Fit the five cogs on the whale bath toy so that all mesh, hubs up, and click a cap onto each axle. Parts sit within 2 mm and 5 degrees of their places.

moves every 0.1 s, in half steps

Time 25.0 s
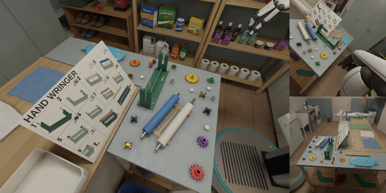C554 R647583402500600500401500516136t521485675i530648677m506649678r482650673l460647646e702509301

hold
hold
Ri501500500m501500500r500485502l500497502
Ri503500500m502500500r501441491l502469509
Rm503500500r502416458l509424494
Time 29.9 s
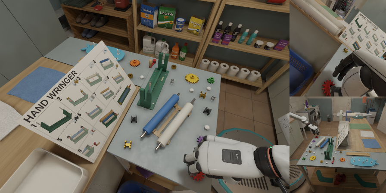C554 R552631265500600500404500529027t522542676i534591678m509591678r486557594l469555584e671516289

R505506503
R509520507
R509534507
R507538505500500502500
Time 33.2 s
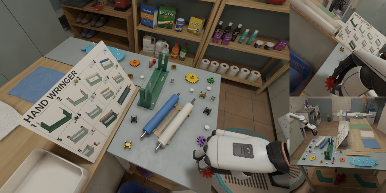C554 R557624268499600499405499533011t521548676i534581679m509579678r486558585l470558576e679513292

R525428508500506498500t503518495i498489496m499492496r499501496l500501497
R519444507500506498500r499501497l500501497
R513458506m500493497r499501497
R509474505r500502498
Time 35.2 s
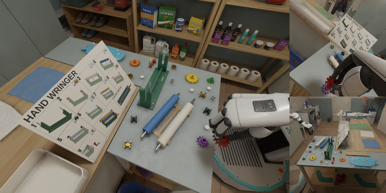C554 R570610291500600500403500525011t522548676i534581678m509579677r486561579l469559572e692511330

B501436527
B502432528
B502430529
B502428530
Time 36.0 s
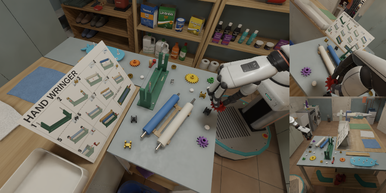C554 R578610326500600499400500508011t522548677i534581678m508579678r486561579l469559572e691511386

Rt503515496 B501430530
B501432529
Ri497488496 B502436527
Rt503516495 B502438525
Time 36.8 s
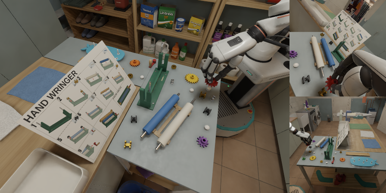C554 R580610358500600499400500492010t522548677i534582679m508579677r486561579l469559572e682511434

Rt503517495 B500462516
B500468513
B500474511
B500480509
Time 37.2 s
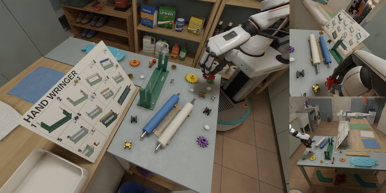C554 R579610366500600499401500488010t521548677i535581678m509579677r486561579l469559572e678511447

B500487506
B500493502
hold
hold
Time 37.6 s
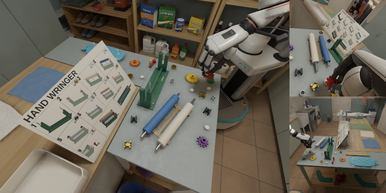C554 R579610368500600499401500487010t521548677i535581678m509579677r486561579l469559572e677511450

hold
B501498501
B505493505
B511486509
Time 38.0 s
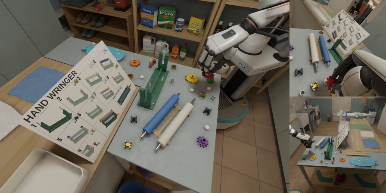C554 R579610368500600499401500486010t521548677i535581678m509579677r486561579l469559572e676511451

B517479513
B522472517
Ri496487495m500496499 B526466522
B530461525
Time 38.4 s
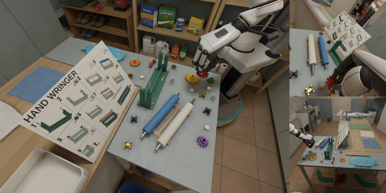C554 R572610370500600499402500481010t521548677i534581678m509579678r486561579l469559572e665511457

B534457528
B537453531
B541449534
B542448534
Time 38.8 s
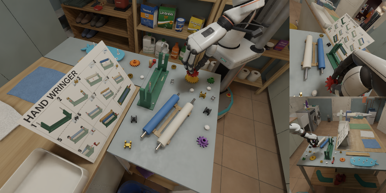C554 R559610372500600499404500472010t521548677i533581678m509579678r486561579l469559572e643511467

B543447535
B544446536
B543446535
B542447535
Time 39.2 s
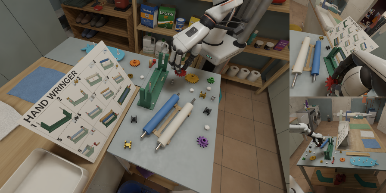C554 R544610372500600499407500462010t521548677i533581678m509579678r486561579l469559572e618511476

B540449533
B538453531
B535456529
B531461526
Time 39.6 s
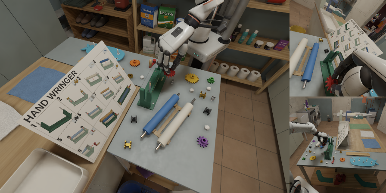C554 R531610371501600499412500453010t521548677i533581678m509579678r486561579l469559572e594511482

B527466522
B522472518
B517478514
B511486509
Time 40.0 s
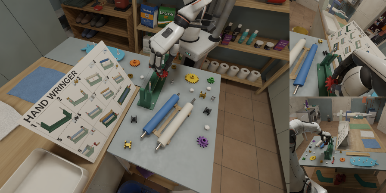C554 R522610370501600500414500448010t521548677i533581678m509579678r486561579l469559572e580511484

B506492505
hold
hold
hold
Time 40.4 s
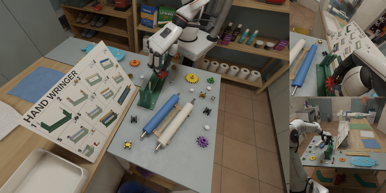C554 R522610370501600500415500448010t521548677i533581678m509579678r486561579l469559572e577511484

hold
hold
R489498514500504500500
R476498530500508500500
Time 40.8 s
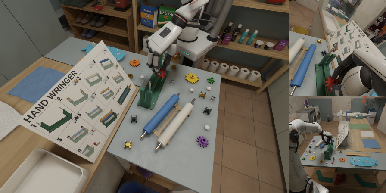C554 R520610371500600500414500449010t521548677i533581678m509579678r486561579l469559572e577510485

R464496546500512500500
R455496557500516500500
R443498570500520500500
R433498580500522500500
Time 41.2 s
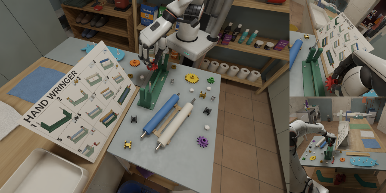C554 R509610384501600499408501461010t521548677i533581678m509579678r486561579l469559572e578510490

R430498583501524501500
R430498583501524501500
R431496581501524501500
R430496583501524501500
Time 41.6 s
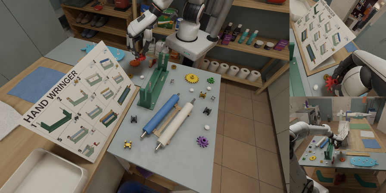C554 R494610402501600498402501478010t521548677i533581678m509579678r486561579l469559572e579509495

R431496581503524503500
R430498583504522501500
R430498583504522501500
R430498583503524503500
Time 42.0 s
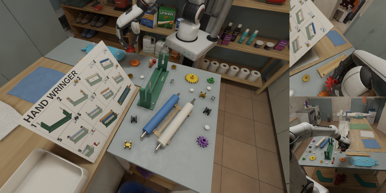C554 R478609419501600499400501495010t521548677i533581678m509579678r486561579l469559572e579509496

R431502581503524503500
R430510583501524501500
R433522580501524501500
R437532575503526503500
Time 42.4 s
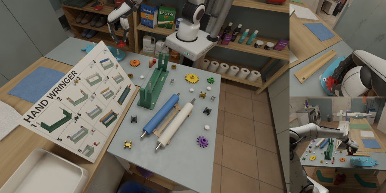C554 R464613437502600499401502513010t521548677i533581678m509579678r486561579l469559572e575509495

R448542561503522503500
R461546546503518503500
R475542528503512503500
R486534514501508504500
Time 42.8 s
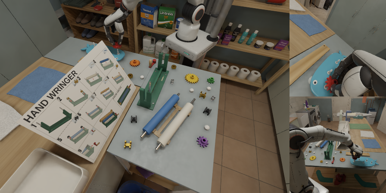C554 R456622445501600499403501524010t521548677i533581678m509579678r486561579l469559572e568511491

R496518507t504516495i498486495
R501504501501500501500
hold
hold
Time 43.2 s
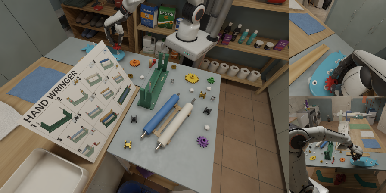C554 R455624446500600500403500525010t521548677i535581678m509579678r486561579l469559572e567511490

hold
hold
R501500501
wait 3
R501500499
R501502499
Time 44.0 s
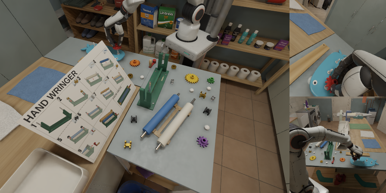C554 R456624445500600500403500525010t521548677i535581678m509579678r486561579l469559572e567511490

R501504499499500501500
R501506501
R501508501499500501500
R501510501
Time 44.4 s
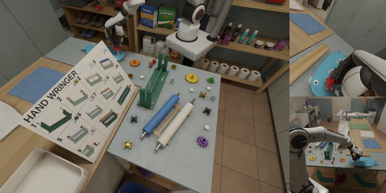C554 R456626445499600499403500525010t521548677i535581678m509579678r486561579l469559572e566511490

R501510501499500501500
R501510501
R501510501
R501510501
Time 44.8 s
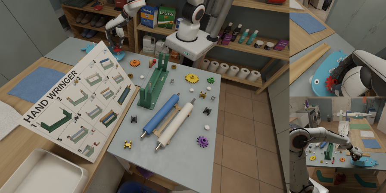C554 R456628445499600499403499525010t521548677i535581678m509579678r486561579l469559572e566511490

R501508501
R501508501
R501508501
R500508500
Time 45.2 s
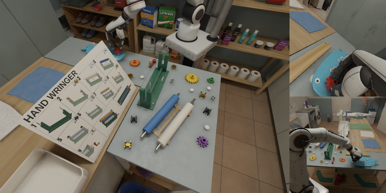C554 R456631445499600499403499525010t521548677i535581678m509579678r486561579l469559572e565512489

R500508500
R501510501
R501510501
R501510501
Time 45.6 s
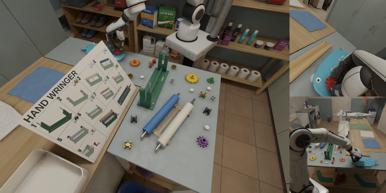C554 R456633445499600499403499525010t521548677i535581678m509579678r486561579l469559572e563512488

R501510501
R501508501
R500508500
R500508500
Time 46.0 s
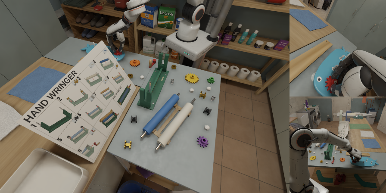C554 R456635445499600499403499525010t521548677i535580678m509579678r486561579l469559572e562512488

R501508501
hold
hold
R501500501t503512497i497490497m500498499
R501498501t501504499i499497499m500499500
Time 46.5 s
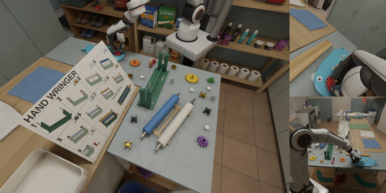C554 R456636445499600499403499525011t521548677i534581678m509579678r486561579l469559572e562512487

Rt500499500i500501500m500501500
Rt500499500m500501500
Rt500498500i500502500m500502500
Rt500498500i500502500m500503500
Rt500495500i500507500m500508500r500499502l500499502
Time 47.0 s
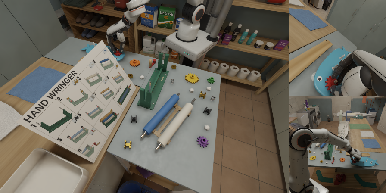C554 R456636445499600499403499525016t521545677i535583678m509581678r486561579l469559572e562512487

Rt500494500i499508500m500511500
Rt500497500m500508500r500497508l501497507
Rt500501500i499502500r500498506l501498505
R503492500l502497505
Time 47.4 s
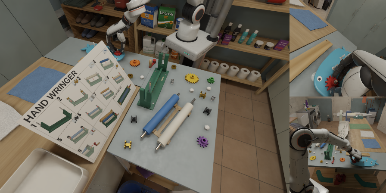C554 R456636445499600499403499525029t521540677i534591678m509591678r486558586l469556578e562512487

R508478500r500500503l501499506
R520460497500496500500r500500503
R535448493500492500500r500500503
R552442490500490500500r500500503
